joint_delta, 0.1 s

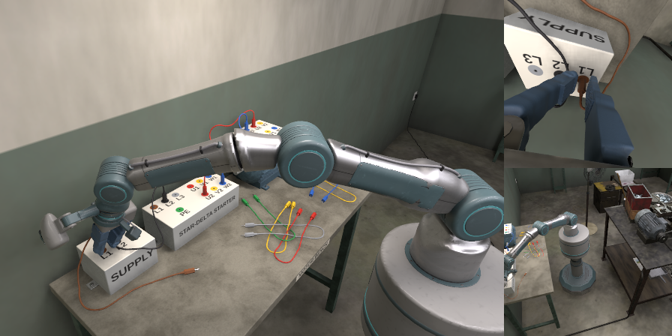R joints -59 66 39 -14 54 49, 511 705 117, 35 20 -92, -30 95 10, 19. Torso joints 179. Base. Camera -196 765 731, 70 -50 -52, -56 -83 4

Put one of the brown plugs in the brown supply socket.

R498475512501513499500
